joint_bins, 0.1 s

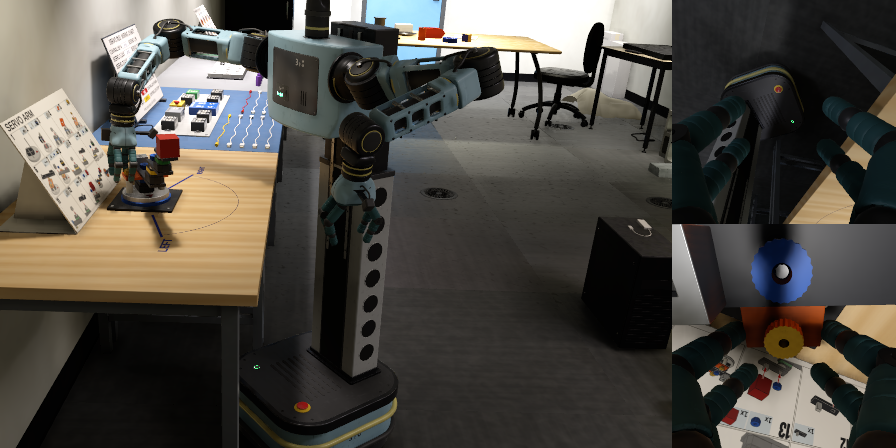R joints 101 61 -118 107 -95 68 147, 468 -284 84, 8 -1 -100, 18 98 0, 50, tips 18 -33 131, 19 33 131, -19 29 130, -19 -29 130. L joints 53 114 -69 122 -74 73 -14, 283 439 135, -6 -16 -98, 94 -35 0, 54, tips 19 35 131, 19 -35 131, -19 -35 131, -19 35 131. Torso joints 701. Base. Camera 1132 1426 674, -59 -72 -37, -78 62 6

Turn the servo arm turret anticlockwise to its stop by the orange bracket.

128 128 128 128 128 128 125 77 128 130 127 128 126 127 128 126 127 128 130 127 128 128 128 128 128 128 128 124 128 128 128 128 128 128 128 128 128 128 128 128 128 128 128 128
